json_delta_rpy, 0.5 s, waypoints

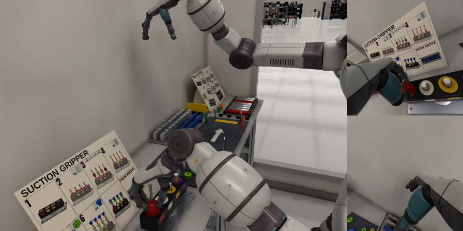R 836 -54 583, 0 0 -100, 100 0 0, 119, tips 21 -14 152, 30 130 154, 6 130 155. L 626 453 114, -1 1 -100, -94 -33 1, 22, tips 22 -37 152, 33 -80 153, 8 -78 154. Base. Camera 262 1032 670, 40 -84 -36, -91 -42 -4

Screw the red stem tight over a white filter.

{"right": {"position": {"x": 0.4, "y": 1.0, "z": -0.7}, "rotation": {"roll": -0.1, "pitch": 0.0, "yaw": 0.0}}, "left": {"position": {"x": 0.2, "y": 1.9, "z": 1.1}, "rotation": {"roll": -0.7, "pitch": -1.0, "yaw": -57.1}, "grip": 0.06, "thumb": {"thumb_x": 3.1, "thumb_y": -26.9, "thumb_z": -9.4}, "index": {"index_x": -0.9, "index_y": 11.7, "index_z": -2.9}, "middle": {"middle_x": -0.5, "middle_y": 12.4, "middle_z": -5.3}}, "base": {"forward": 0.1, "left": 0.0, "turn_left": 0.0}}
